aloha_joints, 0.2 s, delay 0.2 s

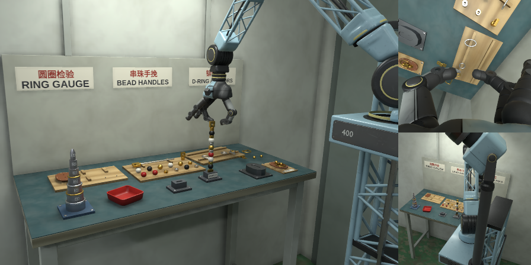R joints 61 38 -18 103 17 42 -26, 237 -639 980, 0 0 -100, 46 -89 0, 31, tips 0 -29 158, 30 125 157, 0 26 160, -30 125 157. Torso joints 563. Base. Camera 974 553 1257, -47 -86 -22, -88 48 3
[1.063, 0.659, -0.320, 1.797, 0.300, 0.736, -0.457, 0.21, 0.000, -0.029, 0.158, 0.030, 0.125, 0.157, 0.000, 0.026, 0.160, -0.030, 0.125, 0.157, 0.563, 0.000, 0.000, 0.000]

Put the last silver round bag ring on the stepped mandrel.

[1.159, 0.778, -0.304, 1.776, 0.366, 0.649, -0.470, 0.21, 0.000, -0.029, 0.157, 0.030, 0.125, 0.157, 0.000, 0.027, 0.160, -0.030, 0.124, 0.157, 0.563, 0.000, 0.000, 0.000]
